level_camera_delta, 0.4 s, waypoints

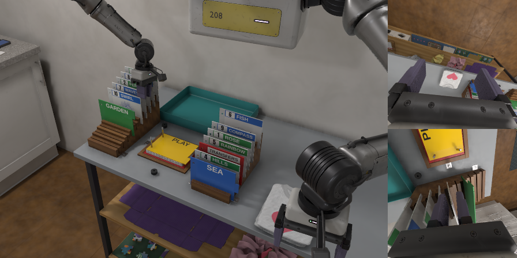R -193 724 1273, -6 99 -15, -53 -16 -83, 18. L 205 556 434, 0 100 0, -92 0 40, 94. Base. Camera 943, 0 57 82, 100 0 0

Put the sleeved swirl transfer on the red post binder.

R471537518517497493500 L500500500 B500500500
